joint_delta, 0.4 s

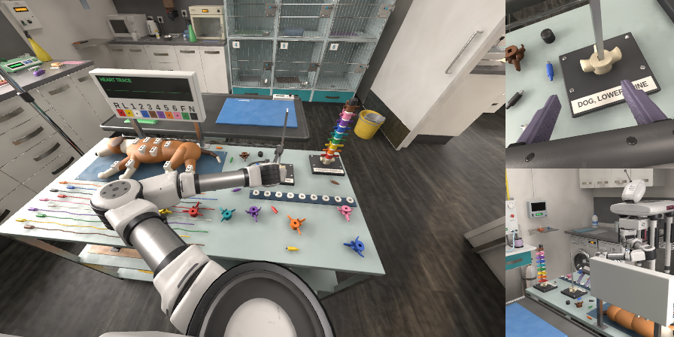R joints -65 89 101 133 141 66 -75, 740 -24 72, 70 -8 -71, -11 -99 0, 80. Torso joints 633. Base. Camera 250 8 605, 69 7 -72, 10 -100 0

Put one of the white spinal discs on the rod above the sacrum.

R334563523572436309667457 T499 B500500500
